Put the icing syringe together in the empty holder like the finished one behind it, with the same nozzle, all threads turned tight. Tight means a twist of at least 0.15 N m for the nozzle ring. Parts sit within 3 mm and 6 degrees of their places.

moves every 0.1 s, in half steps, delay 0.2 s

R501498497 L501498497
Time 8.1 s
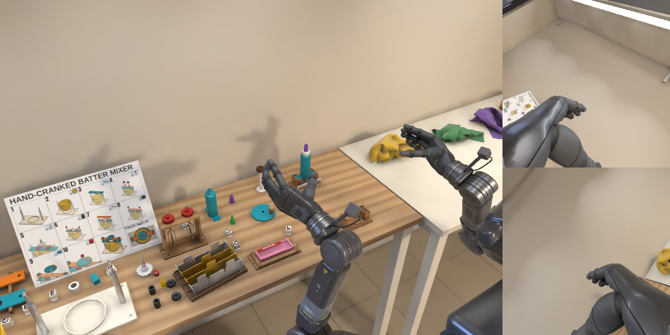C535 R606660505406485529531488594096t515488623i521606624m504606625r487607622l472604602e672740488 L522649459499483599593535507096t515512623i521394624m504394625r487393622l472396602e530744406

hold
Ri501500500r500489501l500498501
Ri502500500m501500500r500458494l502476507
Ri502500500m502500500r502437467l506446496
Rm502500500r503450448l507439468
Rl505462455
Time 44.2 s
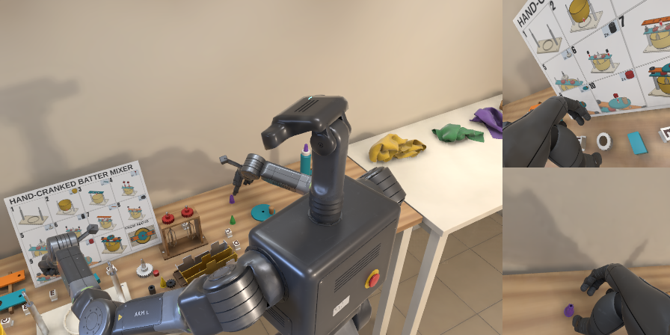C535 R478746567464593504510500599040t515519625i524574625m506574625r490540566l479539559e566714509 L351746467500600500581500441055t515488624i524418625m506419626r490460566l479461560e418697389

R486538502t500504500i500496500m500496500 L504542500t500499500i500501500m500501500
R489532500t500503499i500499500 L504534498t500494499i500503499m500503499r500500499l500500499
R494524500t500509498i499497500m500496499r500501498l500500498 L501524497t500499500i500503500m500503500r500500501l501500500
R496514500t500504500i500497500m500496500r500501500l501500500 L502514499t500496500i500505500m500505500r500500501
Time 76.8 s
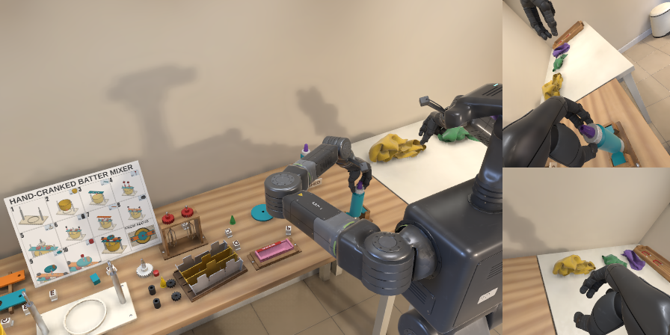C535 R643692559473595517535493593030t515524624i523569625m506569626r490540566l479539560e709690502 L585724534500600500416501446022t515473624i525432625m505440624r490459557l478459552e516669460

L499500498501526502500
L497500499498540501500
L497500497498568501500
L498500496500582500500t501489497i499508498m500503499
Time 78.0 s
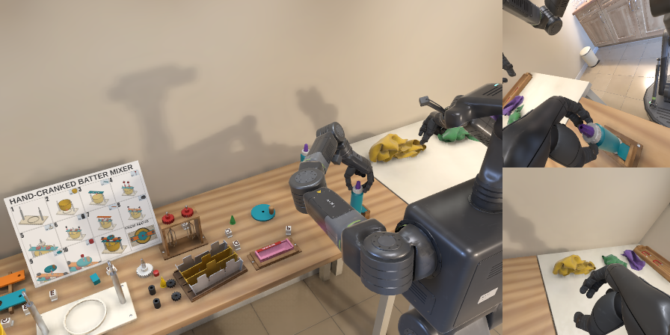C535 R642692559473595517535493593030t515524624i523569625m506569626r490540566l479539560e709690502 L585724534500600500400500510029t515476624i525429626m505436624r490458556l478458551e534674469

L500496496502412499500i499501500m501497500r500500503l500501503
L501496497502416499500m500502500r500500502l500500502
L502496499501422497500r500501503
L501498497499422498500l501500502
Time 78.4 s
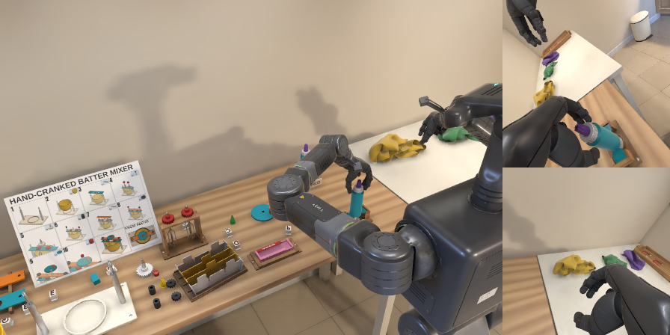C535 R642692559473595517535493593030t515524624i523569625m506569626r490540566l479539560e709690502 L584724534499600500410499457043t515481624i524424626m506422625r490459562l478460555e519672461

L501496497500422500500r500500502
L499496498500420500500r500499502l500500502
L499496498502416499500
L499496498502412499500
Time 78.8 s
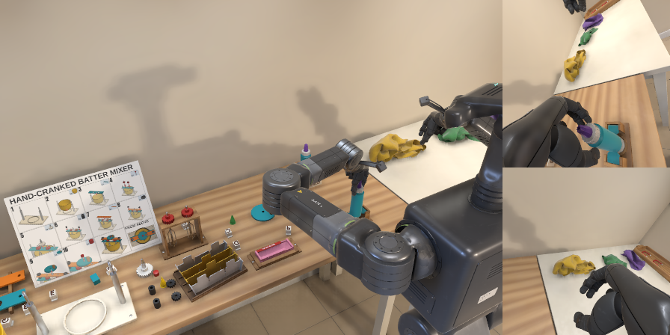C535 R643692559473595517535493593030t515524624i523569625m506569626r490540566l479539560e709690502 L585724534499600500453499412041t515481624i524425626m506425625r490460565l479460558e515666460

L499498498500402500500
L499498498500396500500l501501501
L501498497500396500500e582504541
L499498498500396500500
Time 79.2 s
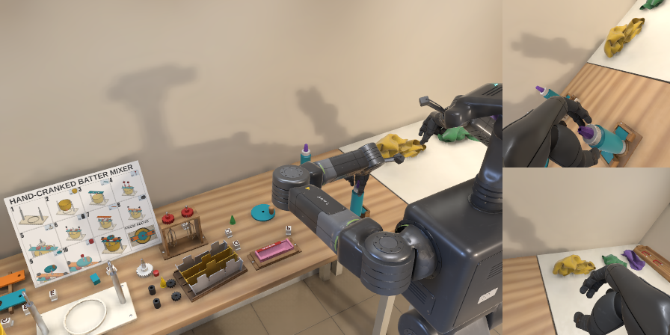C535 R642692559473595517535493593030t515524624i523569625m506569626r490540566l479539560e709690502 L584724534500600500518500402041t515481624i524425626m506425625r490459566l478460559e521666464

L499498498501394502500i500502500
L500498494498408501500t500495500i500506500m500505500
L500498494498428501500i500506500
L498500494498456501500i500506500m500505500
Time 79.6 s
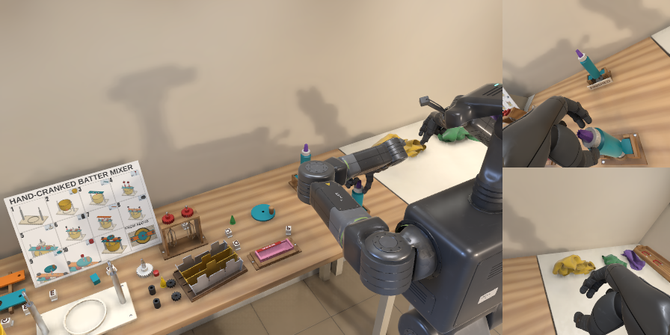C535 R643692559473595517535493593030t515524624i523569625m506569626r490540566l479539560e709690502 L585724534500600501580501440040t515481624i524426626m506425625r490459566l479461560e538669471

Lt500496500i500506500m500505500
L498498496500496500500t500501500i500507500m500505500
Li500501499m500505500
Lm500505500
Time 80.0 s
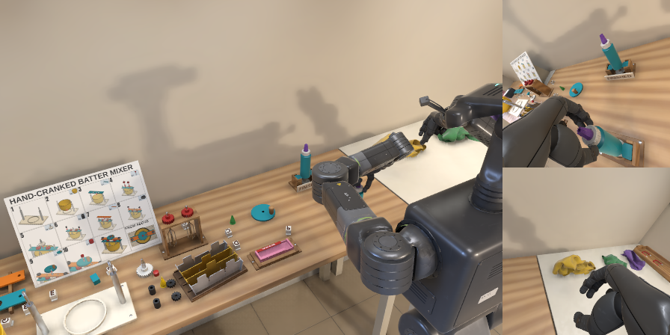C535 R643692559473595517535493593030t515524624i523569625m506569626r490540566l479539560e709690502 L585724534500600500593500463029t515477624i524433626m506433625r490459566l479461560e548671473

L501498497500510500500m500505500e496490500
L501498497500526500500m500505500
L497498497500554500500t501494499i500502500m500502499r500500499
L497498497499584498500t501486498i499505499m500503498r500500497l500500498
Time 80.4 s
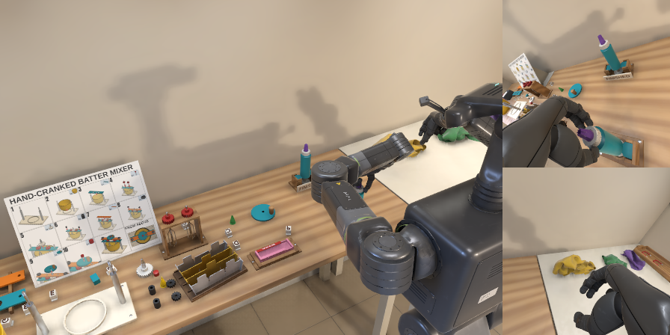C535 R643692559473595517535493593030t515524624i523569625m506569626r490540566l479539560e709690502 L585724534500600500591500459028t515479624i524433625m506438626r490459566l479461560e547670473

L498498496499602498500t501480495i499508498m500505497e411506470
L498498496500610500500t500481495i499510497m500506497r500500497l501500497
L499498498500610500500t500481495i498512497m500507497r500500497
L501498497500608500500r500500497l501499497
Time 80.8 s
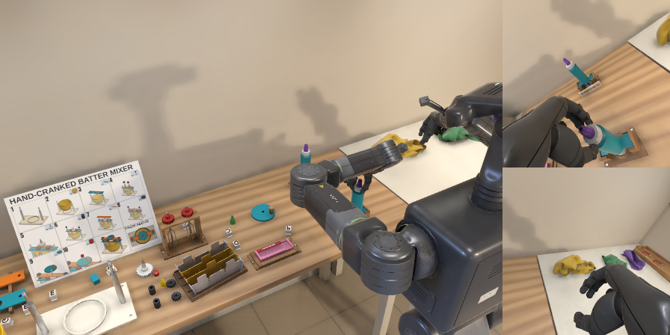C535 R642692559473595517535493593030t515524624i523569625m506569626r490540566l479539560e709690502 L584724534500600499550500413023t516474624i524433625m506440624r490459564l479461558e533669469

L501498497501596497500r500500497e446494469
L499498498501574497500r500500497l500500498
L499498498501546497500l500500498
L499496498499520498500r500499497l500500498
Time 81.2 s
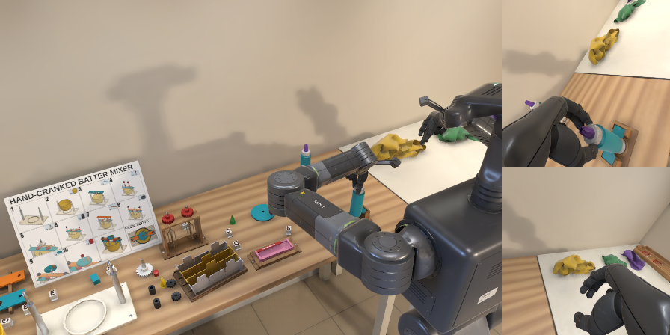C535 R642692559473595517535493593030t515524624i523569625m506569626r490540566l479539560e709690502 L584724534499600500480500402022t515474624i523433625m506440624r490460560l479460555e518669461

hold
Li499512496l500499498
Lr499499499
L498498496500504500500t501478493i498514496m499508497r499499499
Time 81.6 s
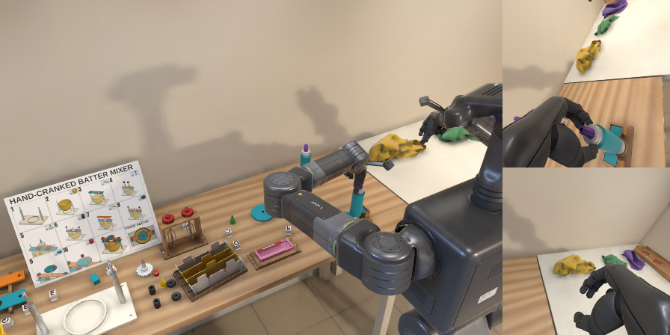C535 R643692559473595517535493593030t515524624i523569625m506569626r490540566l479539560e709690502 L585724534500600500466500406022t515474624i523433625m506440624r490459557l479460552e516669460

L498498496500512500500t501476492i498514496m499508496l500499499
L498498496500516500500t502474491i498516495m500511496r500499499
L498498496500518500500i498517495
L498498496500520500500
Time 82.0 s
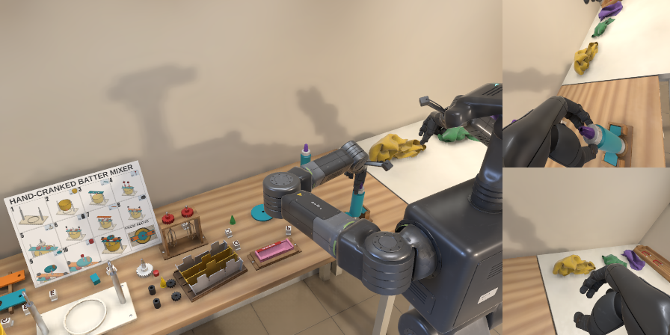C535 R643692559473595517535493593030t515524624i523569625m506569626r490540566l479539560e709690502 L585724534500600500461500408022t514474624i524434625m505441624r490458556l478459551e515669459

L498498496500520500500
L498498496500518500500
L498498496500518500500
L498498496500520500500
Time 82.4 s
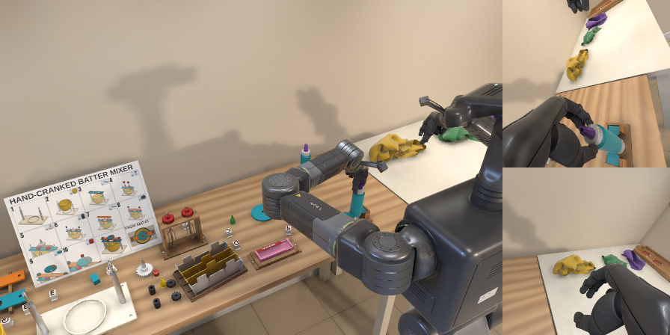C535 R643692559473595517535493593030t515524624i523569625m506569626r490540566l479539560e709690502 L585724534500600500448500414021t515474624i524434625m507441625r490457556l478459551e515669459

L498498496500520500500
L497498497498518501500
L499498498498518501500e506498504
L498500496500520500500
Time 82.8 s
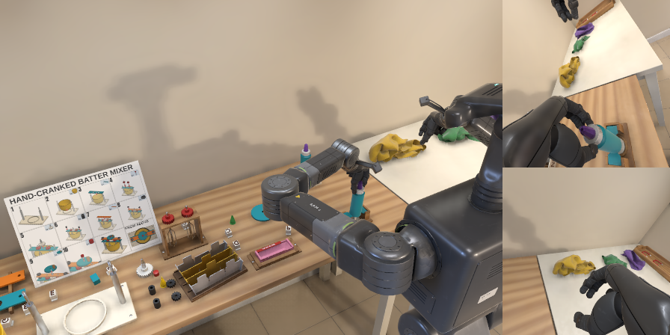C535 R643692559473595517535493593030t515524624i523569625m506569626r490540566l479539560e709690502 L585724534500600501438501421021t515474624i524434625m507441625r490457556l478459551e514670459

L498500496500520500500
L498500496500518500500
L498500496500518500500
L498500496498520501500
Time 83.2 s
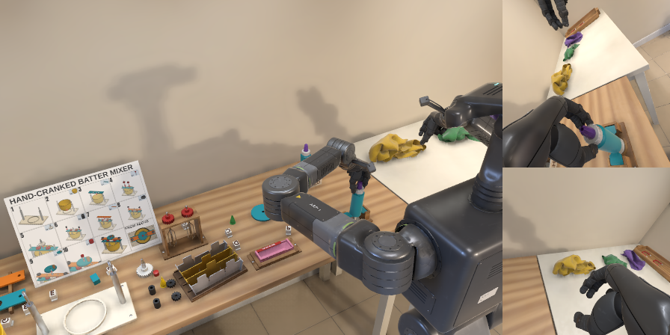C535 R643692559473595517535493593030t515524624i523569625m506569626r490540566l479539560e709690502 L585724534500600500427501432021t515474624i524434625m507441625r490457556l478459551e515671459

L498500496499520503500
L498500496499518503500
L497500497500518500500m499509496
L497500497500520500500
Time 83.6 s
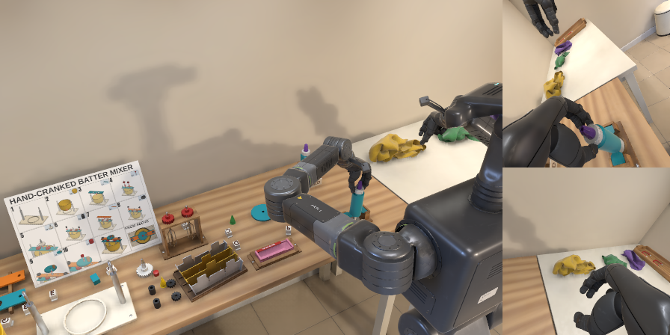C535 R643692559473595517535493593030t515524624i523569625m506569626r490540566l479539560e709690502 L585724534500600500418500443021t515474624i524434625m507441625r490457556l478459551e517672460

L498500494500520500500
L498500494500518500500
L498500496500518500500
L498502496499520503500
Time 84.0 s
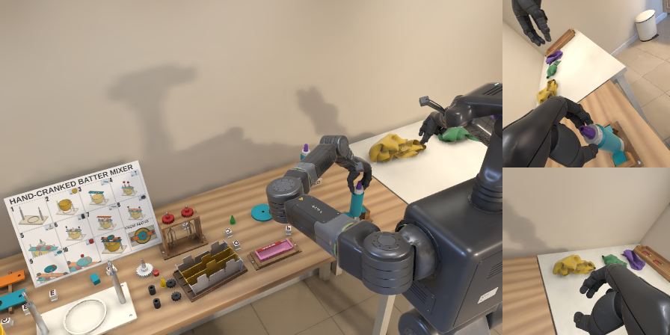C535 R643692559473595517535493593030t515524624i523569625m506569626r490540566l479539560e709690502 L585724534500600501411501455021t515474624i524434625m506441624r490457556l478459551e518674461

L498502496499520503500e515494509
L498502496498518501500
L497500497500518500500
L497502497500518500500
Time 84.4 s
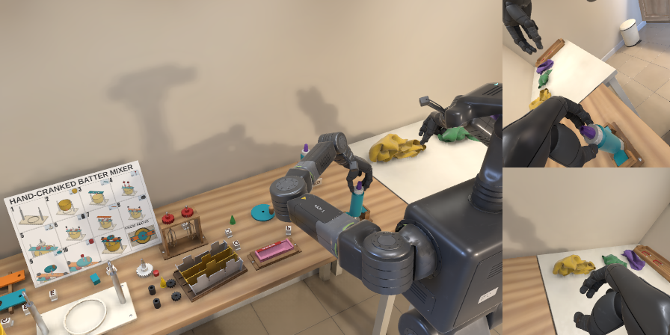C535 R643692559473595517535493593030t515524624i523569625m506569626r490540566l479539560e709690502 L585724534500600500405500468021t515474624i524434625m506441624r490457556l478459551e521674462

L497502497501520502500
L498502496499520503500
L496502495499518503500
L496502495499518503500i497518494m499508497
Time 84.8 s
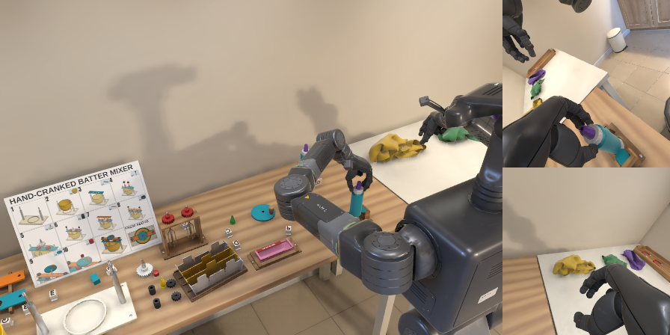C535 R643692559473595517535493593030t515524624i523569625m506569626r490540566l479539560e709690502 L585724534501600501402501481021t515474624i524434625m506442624r490457556l478459551e524675464

L497502497500520500500
L497502497500514500500
hold
hold
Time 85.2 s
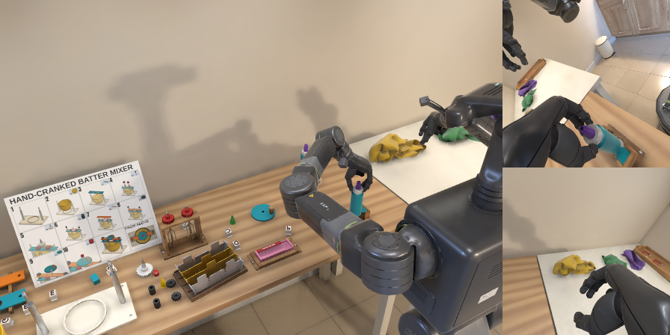C535 R643692559473595517535493593030t515524624i523569625m506569626r490540566l479539560e709690502 L585724534501600500400501495021t515474624i524434625m505442624r490457556l478459551e527675466

L496502495499506503500
L496502495499512503500
L497502497501514502500
L497502497501514502500m500507498
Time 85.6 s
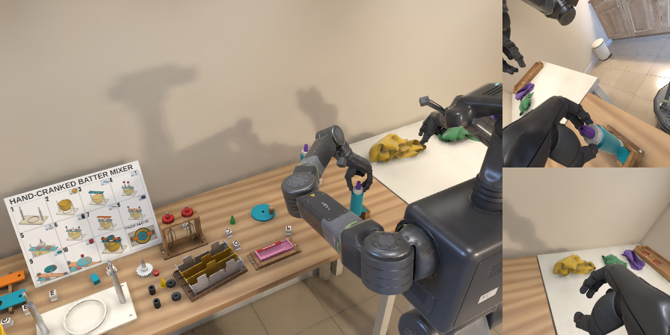C535 R643692559473595517535493593030t515524624i523569625m506569626r490540566l479539560e709690502 L585724534501600500400501499021t515474624i524434625m505442624r490457556l478459551e529675466

L497502497499514503500
L497502497499514503500
hold
hold
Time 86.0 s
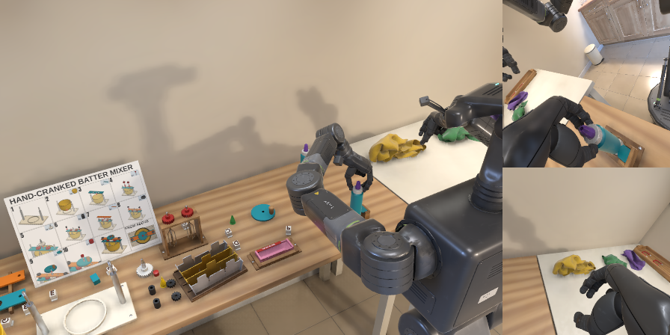C535 R643692559473595517535493593030t515524624i523569625m506569626r490540566l479539560e709690502 L585724534501600500400501509021t515474624i524434625m505442624r490457556l478459551e532674468

hold
L498498496500500500500
hold
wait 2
L498498496500500500500
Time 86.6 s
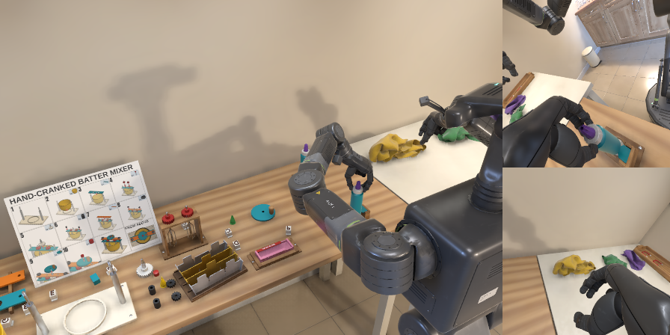C535 R642692559473595517535493593030t515524624i523569625m506569626r490540566l479539560e709690502 L585724534501600500401501511021t515474624i524434625m505442624r490457556l478459551e534674468

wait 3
L498500496501500502500t500482495i498513496m500504499
L497502497t500495499i499504499m500501500
L494502496499500503500t500501500i500499500m500499500
L496502495499496503500t500501500i500498500m500498500
L497504497501486502500t500501500i500498500
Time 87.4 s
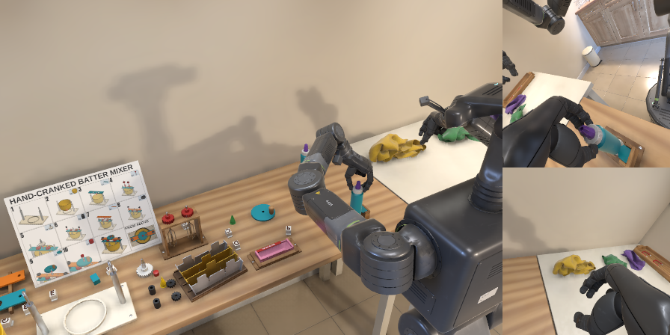C535 R643692559473595517535493593030t515524624i523569625m506569626r490540566l479539560e709690502 L585724534501600500401501511022t515475624i524434625m505442624r490457556l478459551e533674468

L497502497500474500500t500502500i500498500m500497501
L496502495500450500500t500505500i500495500m500490501r500501502l500501501
L498502494500428500500t500507500i500493500m500484501r500501504l500501503
L498500494500418500500t500503500i500496500m501484501l501502506e437488468
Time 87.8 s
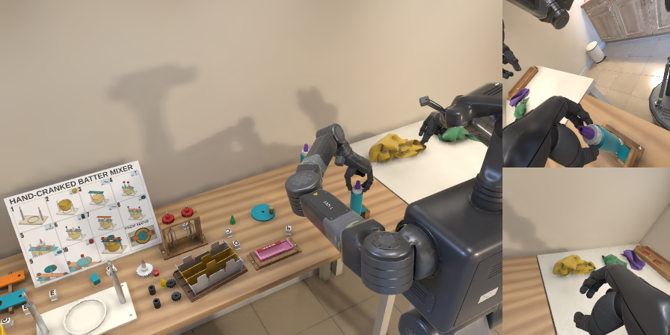C535 R643692559473595517535493593030t515524624i523569625m506569626r490540566l479539560e709690502 L585724534500600500400500502027t515477624i524431626m505439624r490457556l478459551e530675467

L500498496500420500500t500494500i500505500m501496500r500501508l501502508
L501496497502434499500i500506500m501499500
L504496498501452497500t500493500i500506500m501500500r500501505l500500503
L499496498501472497500t500495500i500500499m500499500
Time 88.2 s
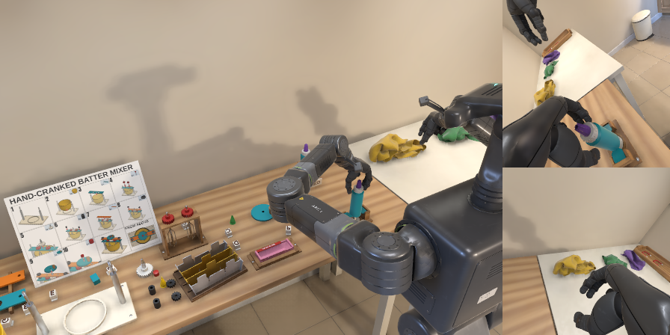C535 R642692559473595517535493593030t515524624i523569625m506569626r490540566l479539560e709690502 L584724534499600500414499449041t515481624i524426626m506423625r490459561l479461556e518673460

Lt500496500i500499500
L498498496500498500500t500496500
Lt500496500
Lt500496500
